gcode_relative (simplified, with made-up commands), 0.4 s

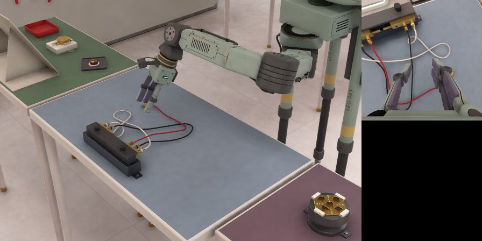R 660 -233 88, 40 -21 -90, -35 -93 6, 48. Base. Camera 1411 983 938, -49 -68 -54, -80 60 -2

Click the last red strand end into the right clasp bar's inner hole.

G91 G1 X-56.1 Y-67.9 Z-14.2 A8.5 B13.5 C-13.1 S49.8
